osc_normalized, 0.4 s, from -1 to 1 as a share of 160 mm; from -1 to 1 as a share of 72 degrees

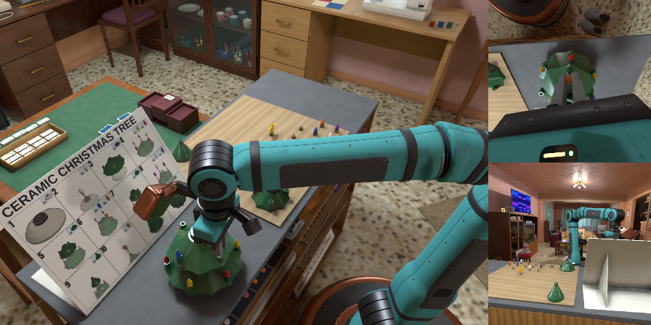R 467 190 150, 0 0 -100, 0 100 0, 11. Camera 227 590 812, 31 -67 -67, -91 -41 -1

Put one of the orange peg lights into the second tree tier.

[-0.007, 0.003, -0.078, 0.000, 0.000, 0.000, 0.86]
